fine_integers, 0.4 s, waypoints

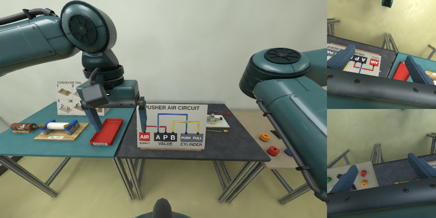R 274 -511 358, 0 0 -100, 0 100 0, 110. L 334 111 393, 0 0 -100, 0 100 0, 110. Base. Head 0 34. Camera 117 -1 595, 83 -1 -56, -1 -100 0
27418,-51061,35791,-4,31411,-6,11000,33424,11096,39266,-3,-31411,-1,11000,0,0,0,-86,5960

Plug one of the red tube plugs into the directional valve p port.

27466,-51085,35789,-3,31417,-2,11000,33472,11073,39278,-4,-31407,-4,11000,2001,85,-763,-86,5960
